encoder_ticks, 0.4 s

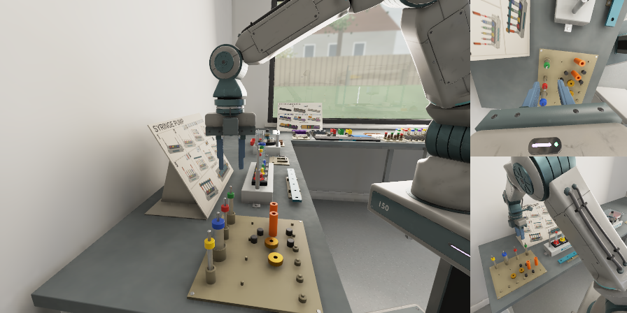R joints -14 35 -33 90 20 62 74, 599 -89 179, -1 0 -100, -99 15 1, 36. Torso joints 491. Camera 679 421 338, -17 -95 -26, -98 18 -1
1893,2443,1668,3069,2281,2757,2886,36,491

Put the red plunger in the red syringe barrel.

1892,2492,1737,3047,2271,2716,2753,36,491
